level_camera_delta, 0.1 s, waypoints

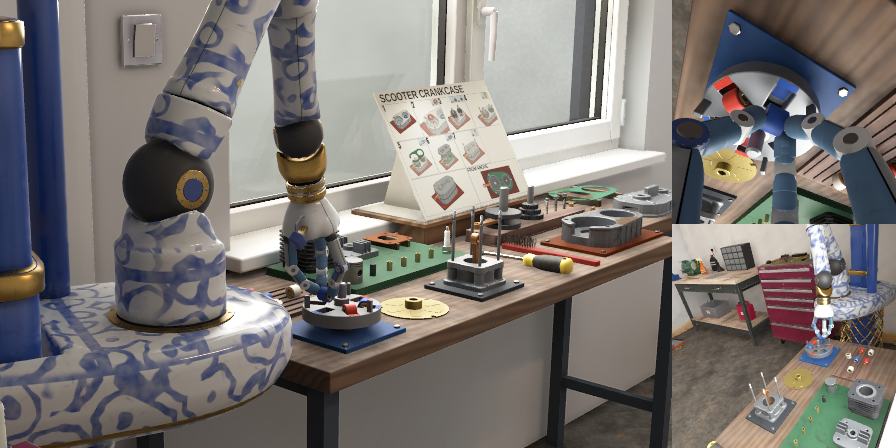R -20 487 1709, 14 98 15, -74 0 67, 12, tips 0 -24 147, 7 5 146, -7 5 146. Base. Camera 567, 0 22 98, 100 -1 0

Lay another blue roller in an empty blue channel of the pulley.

R500500500501501501488t500510496i494493496m505494497 B500500500
